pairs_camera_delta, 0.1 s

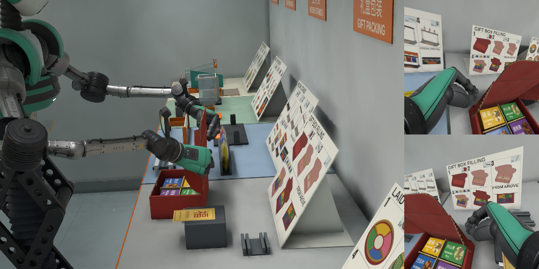R -2 89 1635, 10 41 91, 99 2 -12, 0, tips 15 41 124, 23 50 125, 6 50 125, -10 42 60, -21 41 54. L 21 6 1926, -1 83 -56, -100 0 2, 0, tips 14 -39 124, 23 -47 125, 6 -49 125, -10 -42 61, -21 -40 56. Base. Camera 697, -6 -96 -26

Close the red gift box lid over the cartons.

R: position x=+0 y=-1 z=+1 thumb thumb_x=+0 thumb_y=-3 thumb_z=+0 index index_x=+1 index_y=+4 index_z=+1 middle middle_x=+0 middle_y=+5 middle_z=+0 ring ring_x=+0 ring_y=-1 ring_z=+1 little little_x=+0 little_y=+0 little_z=+1 | L: position x=-1 y=+1 z=+0 grip=+1 thumb thumb_x=+0 thumb_y=+2 thumb_z=+0 index index_x=+2 index_y=-8 index_z=+1 middle middle_x=+0 middle_y=-5 middle_z=+0 ring ring_x=+0 ring_y=+1 ring_z=+1 little little_x=+1 little_y=+0 little_z=-1 | base forward=+0 left=+0 turn_left=+0.0
